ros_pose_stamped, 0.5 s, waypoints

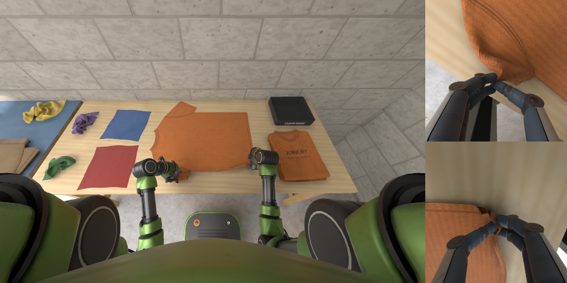R 436 -238 28, -3 0 -100, -99 -12 3, 0, tips 0 -6 141, 12 7 144, -12 5 144. L 349 211 65, 0 0 -100, 54 -84 0, 0, tips 0 4 141, 12 -7 144, -12 -6 144. Base. Head 0 58. Camera 100 0 832, 53 0 -85, 0 -100 0
right_pose: {position: {x: 0.4359, y: -0.2375, z: 0.0277}, orientation: {x: 0.749, y: -0.662, z: -0.011, w: 0.011}}
right_gripper: {position: 0.0000}
right_thumb: {thumb_x: 0.0000, thumb_y: -0.0058, thumb_z: 0.1415}
right_index: {index_x: 0.0115, index_y: 0.0073, index_z: 0.1441}
right_middle: {middle_x: -0.0115, middle_y: 0.0055, middle_z: 0.1440}
left_pose: {position: {x: 0.3486, y: 0.2110, z: 0.0654}, orientation: {x: 0.959, y: 0.282, z: 0.001, w: 0.002}}
left_gripper: {position: 0.0000}
left_thumb: {thumb_x: 0.0000, thumb_y: 0.0038, thumb_z: 0.1411}
left_index: {index_x: 0.0115, index_y: -0.0067, index_z: 0.1441}
left_middle: {middle_x: -0.0115, middle_y: -0.0065, middle_z: 0.1442}
base: {forward: 0.0000, left: 0.0000, turn_left: 0.000}
head: {pan: 0.000, tilt: 1.011}

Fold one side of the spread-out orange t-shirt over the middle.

right_pose: {position: {x: 0.4584, y: -0.2384, z: 0.0568}, orientation: {x: 0.756, y: -0.651, z: -0.048, w: 0.044}}
right_thumb: {thumb_x: 0.0000, thumb_y: 0.0086, thumb_z: 0.1340}
right_index: {index_x: 0.0115, index_y: -0.0066, index_z: 0.1377}
right_middle: {middle_x: -0.0115, middle_y: -0.0071, middle_z: 0.1380}
left_pose: {position: {x: 0.4047, y: 0.2116, z: 0.1030}, orientation: {x: 0.959, y: 0.282, z: -0.005, w: 0.001}}
left_thumb: {thumb_x: 0.0000, thumb_y: -0.0107, thumb_z: 0.1331}
left_index: {index_x: 0.0115, index_y: 0.0062, index_z: 0.1380}
left_middle: {middle_x: -0.0115, middle_y: 0.0068, middle_z: 0.1379}
base: {forward: 0.0000, left: -0.0001, turn_left: 0.000}
